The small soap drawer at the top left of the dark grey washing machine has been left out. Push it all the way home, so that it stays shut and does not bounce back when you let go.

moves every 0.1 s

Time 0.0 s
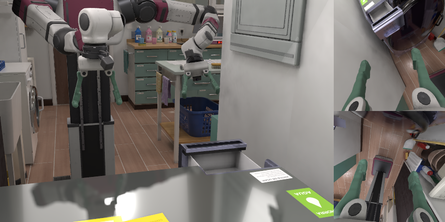C516 R452563485500600500403500474100e422525536 L530570552510563423401515499100e543506643

hold
R500502500 L500502500
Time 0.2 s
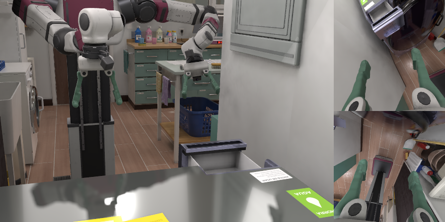C516 R452564485500600500403500474100e422525536 L530570552510563423401515499100e543506643

R500507500e500507500 L500507500e500507500
R499514500e500516500 L500514500e501513499
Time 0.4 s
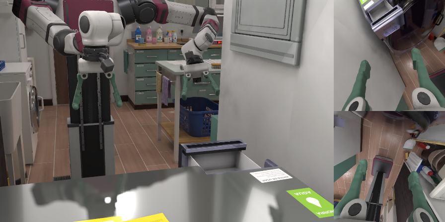C516 R452566486500600500403500474100e422526536 L530573552510563423401515499100e543508644

R500520500e500521500 L500521500e500522500
R500525499e500522501 L500525499e497530503
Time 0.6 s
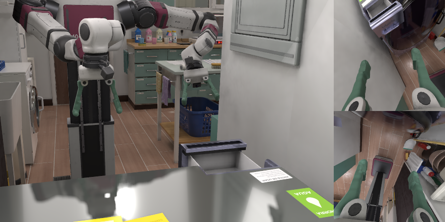C516 R452571485500600500403500474100e422531536 L530578552510563423401515499100e543513644

R500525500e500522501 L500524499e497529503
R500521500e500520500 L500521500e499522501
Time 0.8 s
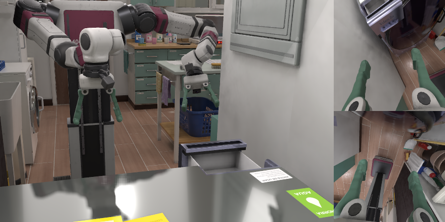C516 R452577485500600500403500474100e422536536 L530583552510563423401514499100e543520644

R500520500e500520500 L499520501e500521500
R499520500e500520500 L499520500e500521500
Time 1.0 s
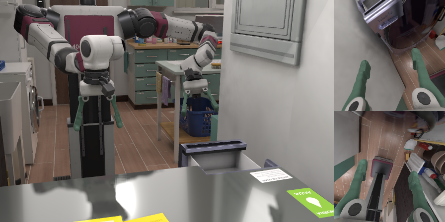C516 R452581485500600500403500474100e422540536 L530588552510563423401515499100e542525645

R500519500e500520500 L500519500e501519499
R500519500e500520500 L500519500e501518499
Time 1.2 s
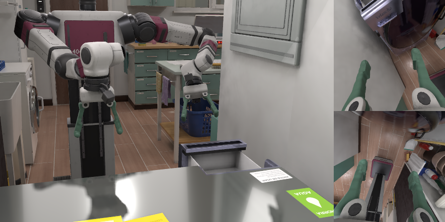C516 R452586485500600500403500474100e422545536 L530592552510563423401515499100e542529645

R500520500e500520500 L500520500e500520500
R500520500e500520500 L500520500e500521500
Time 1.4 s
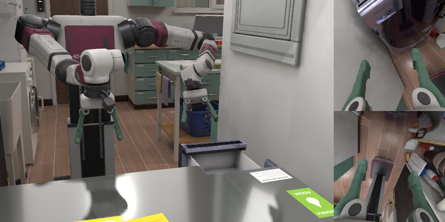C516 R452590485500600500403500474100e422549536 L530597552510563423401515499100e542534645

R500517500e500519500 L499517500e501516498
R500512500e500517499 L499512500e504506495
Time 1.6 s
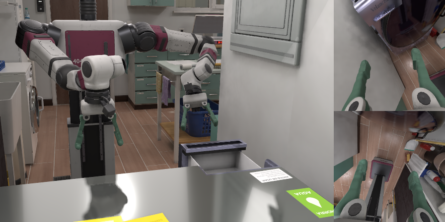C516 R452593485500600500403500474100e422554536 L530600552510563423401514499100e543537644

R499506500e500510499 L500506500e503501496
Le501500499
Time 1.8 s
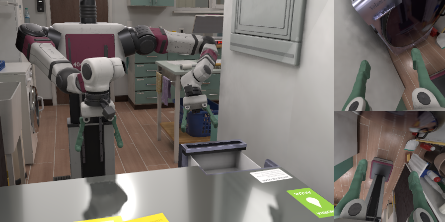C516 R452595485500600500403500474100e422556536 L530602552510563423401514499100e544537643

hold
hold
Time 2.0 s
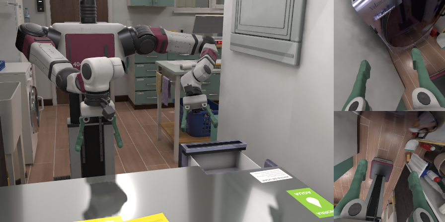C516 R452595485500600500403500474100e422556536 L530601552510563423401515499100e544537643

hold
L498501495499497501460
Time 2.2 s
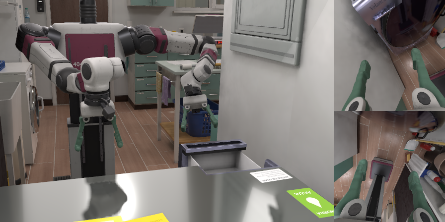C516 R452595485500600500403500474100e422556536 L530601552511563423401514498100e543537643

L495501488498493501460
L492501479499490502460
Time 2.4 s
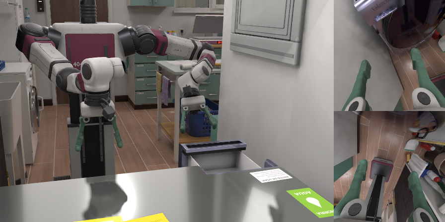C516 R452595485500600500403500474100e422556536 L529602548515562423401513491095e542545644

L490501471500488504460
L489502463503490506460
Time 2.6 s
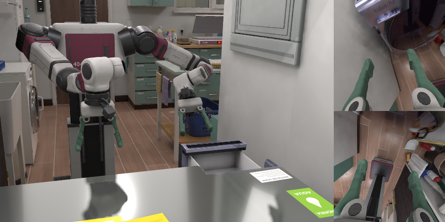C516 R452595486500600500403500474100e422556536 L526602541520563425402509482079e538560640

L490502457507493506460
L492501452508496506460
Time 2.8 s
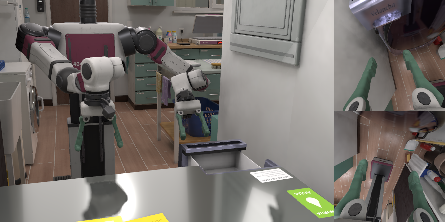C516 R452595486500600500403500474100e422556536 L524602531520568430403506479061e534573629

L496499449507497506460
L501498448505499505460
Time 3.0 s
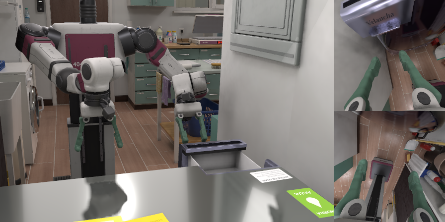C516 R452595485500600500403500474100e422556536 L523602519517573433403503477043e529580614

L506498450503500503460
L509499457500499501462
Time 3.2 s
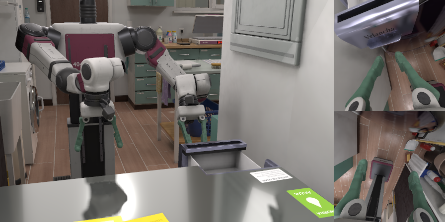C516 R452595485500600500403500474100e422556536 L524602508516574435403501478025e526582601

L510499465
L509499473498499500500
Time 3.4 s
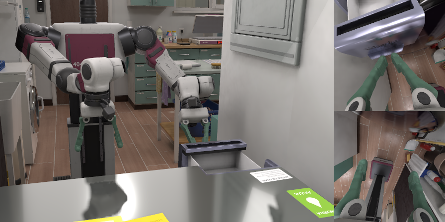C516 R452595485500600500403500474100e422556536 L526602500516574435403501477007e524581594

L508499478497499499500
L508500481
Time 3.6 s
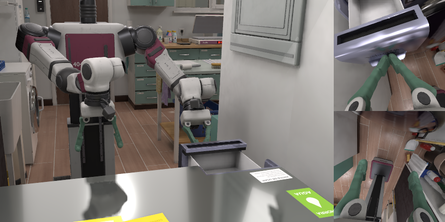C516 R452595485500600500403500474100e422556536 L527602495516573434403501477000e523581590

L508500483498499499500
L508499480498499499500
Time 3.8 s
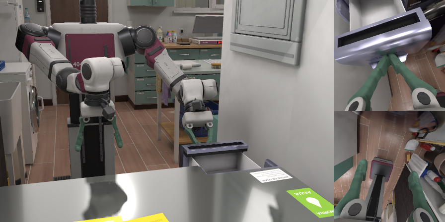C516 R452595486500600500403500474100e422556536 L528602491517572433403501476000e522580587

L509500476497499499500
L510500471497499499500
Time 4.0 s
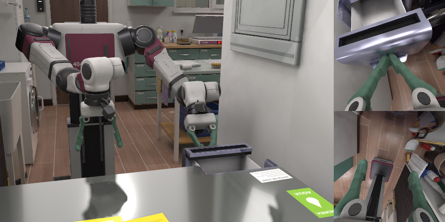C516 R452595486500600500403500474100e422556536 L530602485518571431403501476000e521579583

L511500467497499498500
L511499464496498498500
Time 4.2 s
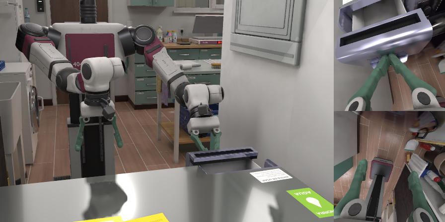C516 R452595486500600500403500474100e422556536 L532602477519569430403501475000e519576577

L511499465496498498500
L510499468496498497500
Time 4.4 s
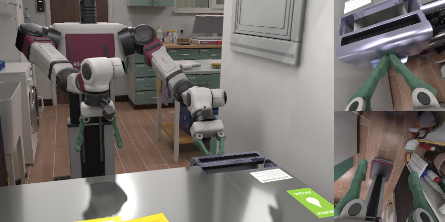C516 R452595485500600500403500474100e422556536 L535602470521567429404502474000e517572570

L509499473496497496500
L507499479496497497500
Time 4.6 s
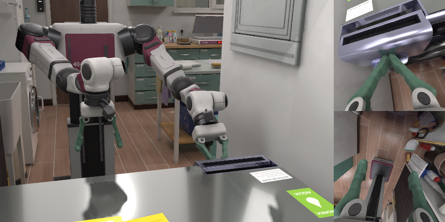C516 R452595485500600500403500474100e422556536 L536602464524564427404504472000e515568565

L505499485497498498500
L505499488498498498500
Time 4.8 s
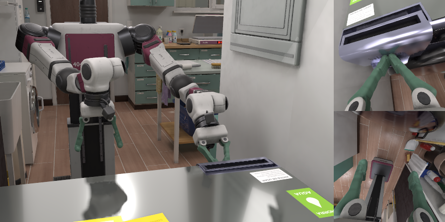C516 R452595485500600500403500474100e422556536 L537601461526563426405505470000e514566562

L504499489
L504499491499499499500
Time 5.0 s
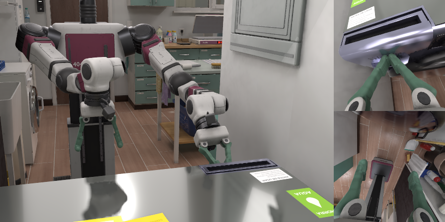C516 R452595485500600500403500474100e422556536 L538601458527562426405505469000e513563559

L503500493498499499500
L501500496499499499500
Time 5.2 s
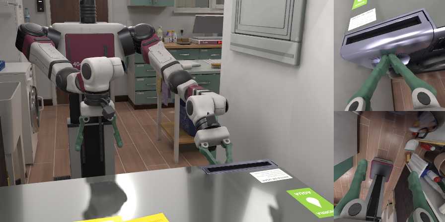C516 R452594486500600500403500474100e422556536 L538601458528561426405505469000e512561557

hold
L501501497
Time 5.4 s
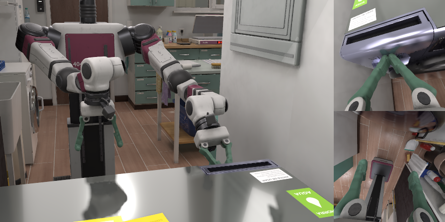C516 R452594486500600500403500474100e422556536 L538601458529561426405506468000e512561557

hold
L501501499500500500540
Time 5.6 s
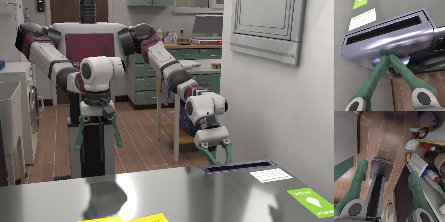C516 R452594486500600500403500474100e422556536 L538601458529561426405506468000e512561557

L499500507501500501540
R501501499 L495500519502501502540
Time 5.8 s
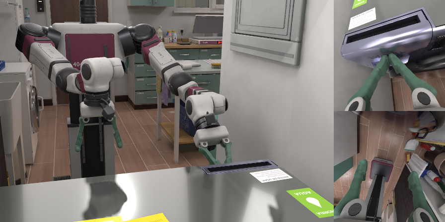C516 R452595485500600500403500474100e422556536 L537601459528562426405505469003e513563559

L491496534504502503540
L488491544504503504540
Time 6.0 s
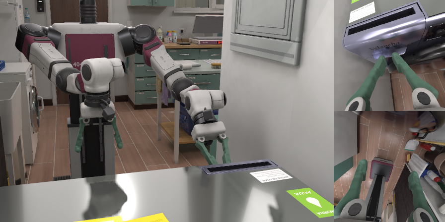C516 R452595485500600500403500474100e422556536 L536600465526564427405505470015e515569566

L486487547505503504540
R499499501 L486485545506504504540
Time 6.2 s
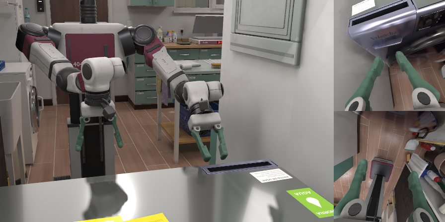C516 R453595486500600500403500474100e422556536 L532596478521567429404502473037e519574574

R499500499 L489487535505503503540
L492492524504502502540
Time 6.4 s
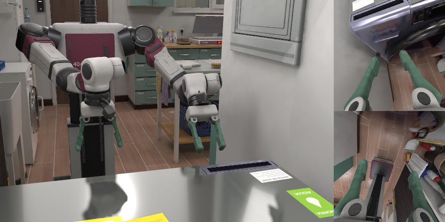C516 R452595486500600500403500474100e422556536 L531594485519570431403502475055e522575579

L496496512502501501540
L499499504501501501540
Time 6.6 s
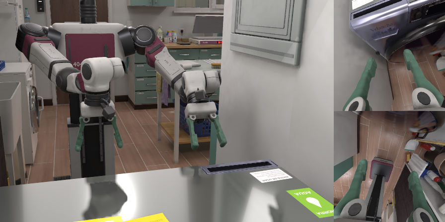C516 R452595485500600500403500474100e422556536 L530593487518570431403501476073e523575581

L499500501
hold
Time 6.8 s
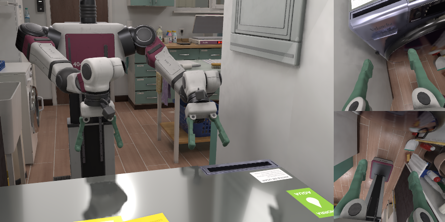C516 R452595485500600500403500474100e422556536 L530593487518571431403501476091e524575581

hold
hold
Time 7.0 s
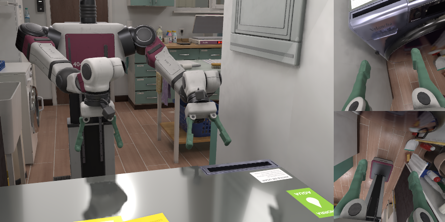C516 R452595485500600500403500474100e422556536 L530593487518571431403501476100e524575581

hold
hold
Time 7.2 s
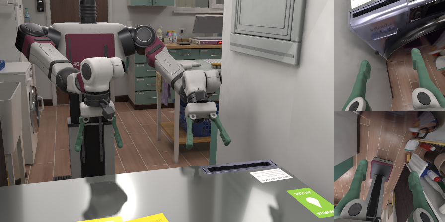C516 R452595485500600500403500474100e422556536 L530593487517571431403501476100e524575581

hold
hold
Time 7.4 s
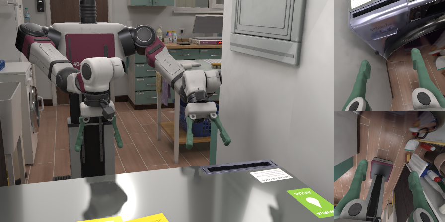C516 R452595485500600500403500474100e422556536 L530593487517571431403501476100e524575581

hold
hold
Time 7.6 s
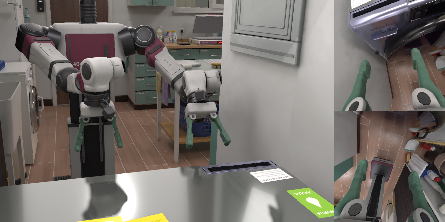C516 R452595485500600500403500474100e422556536 L530593487517571431403501476100e524575581

done
